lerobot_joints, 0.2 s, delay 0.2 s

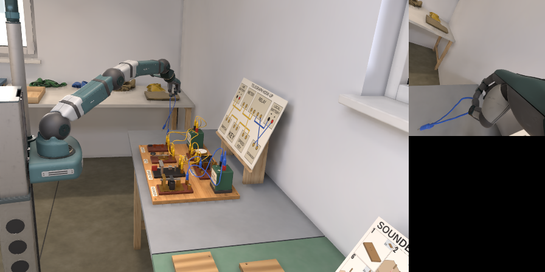R joints -35 58 34 44 3, 705 478 266, 9 10 -99, 83 54 13, 0, tips 18 37 106, 20 50 108, 6 44 67. Torso joints 649. Base. Camera 38 -1443 755, 39 86 -33, 92 -39 7
{"j1.pos": -35.3, "j2.pos": 57.8, "j3.pos": 34.0, "j4.pos": 43.8, "j5.pos": 2.9, "grip.pos": 0, "thumb_x.pos": 17.9, "thumb_y.pos": 37.4, "thumb_z.pos": 106.3, "index_x.pos": 20.3, "index_y.pos": 50.2, "index_z.pos": 108.4, "middle_x.pos": 6.5, "middle_y.pos": 43.9, "middle_z.pos": 66.8, "t1.pos": 649.0, "forward.pos": 0.0, "left.pos": 0.0, "turn_left.pos": 0.0}

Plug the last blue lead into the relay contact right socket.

{"j1.pos": -35.7, "j2.pos": 55.5, "j3.pos": 33.9, "j4.pos": 44.8, "j5.pos": 2.2, "grip.pos": 0, "thumb_x.pos": 18.3, "thumb_y.pos": 40.6, "thumb_z.pos": 104.8, "index_x.pos": 20.5, "index_y.pos": 46.5, "index_z.pos": 105.6, "middle_x.pos": 6.5, "middle_y.pos": 43.8, "middle_z.pos": 66.3, "t1.pos": 649.0, "forward.pos": -0.1, "left.pos": 0.0, "turn_left.pos": 0.0}
